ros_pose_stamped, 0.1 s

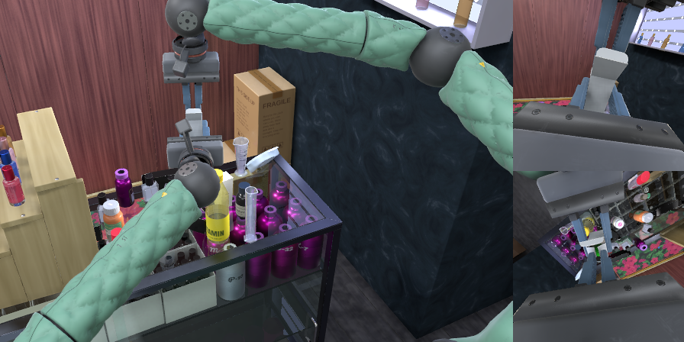R 831 204 365, 1 0 -100, 34 94 1, 10. L 830 205 320, 94 -34 0, -34 -94 0, 34. Base. Camera -106 534 916, 72 -37 -59, -45 -89 2
right_pose: {position: {x: 0.8314, y: 0.2044, z: 0.3649}, orientation: {x: 0.173, y: 0.985, z: 0.004, w: 0.007}}
right_gripper: {position: 0.0098}
left_pose: {position: {x: 0.8301, y: 0.2045, z: 0.3202}, orientation: {x: 0.695, y: -0.124, z: 0.698, w: 0.122}}
left_gripper: {position: 0.0340}
base: {forward: 0.0000, left: 0.0000, turn_left: 0.000}

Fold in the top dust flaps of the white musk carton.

right_pose: {position: {x: 0.8313, y: 0.2046, z: 0.3649}, orientation: {x: 0.172, y: 0.985, z: 0.004, w: 0.007}}
right_gripper: {position: 0.0099}
left_pose: {position: {x: 0.8301, y: 0.2045, z: 0.3204}, orientation: {x: 0.695, y: -0.124, z: 0.698, w: 0.122}}
left_gripper: {position: 0.0292}
